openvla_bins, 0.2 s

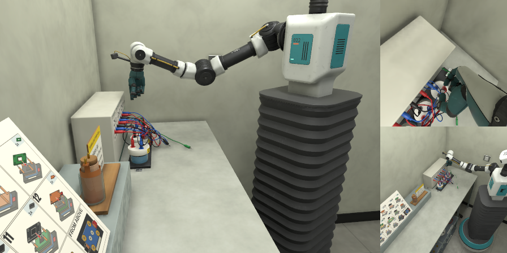R -268 -125 1276, 1 98 -22, -22 21 95, 10, tips 17 29 106, 18 65 108, 7 44 74, -10 41 63, -21 39 57. Base. Camera 512, 0 -95 -33

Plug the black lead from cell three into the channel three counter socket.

138 123 126 128 85 114 26 128 128 128 128 128 128 128 128 128 128 128 129 128 128 129 128 128 128
